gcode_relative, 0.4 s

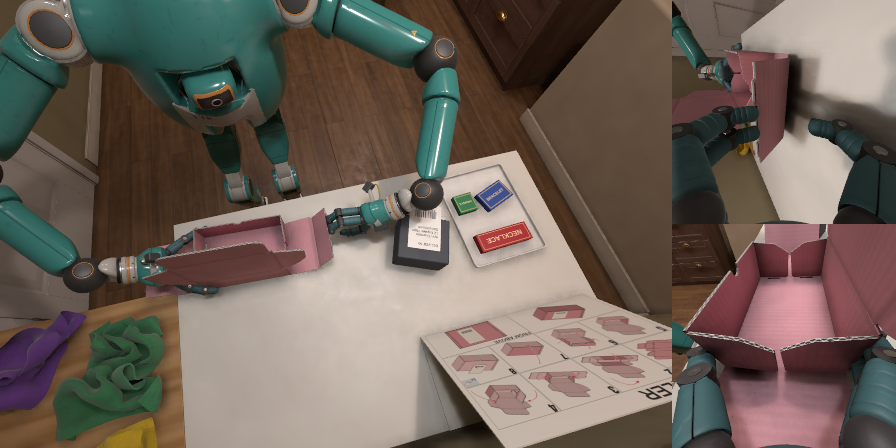R 486 -106 27, -5 89 -46, 100 4 -1, 126, tips 0 -82 142, 12 79 143, -12 76 145. L 493 214 51, -2 -87 -50, 2 50 -87, 48, tips 0 33 130, 12 -32 131, -12 -32 130. Base. Camera 736 159 751, -35 8 -93, 24 97 0

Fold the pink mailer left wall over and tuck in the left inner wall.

T1 M100 (thumb) 0.0 3.9 0.0
T1 M100 (index) 0.0 -4.0 0.2
T1 M100 (middle) 0.0 -3.5 0.2
T2 G91 G1 X0.1 Y4.1 Z-2.2 A3.1 B-0.1 C-0.7 S48.3
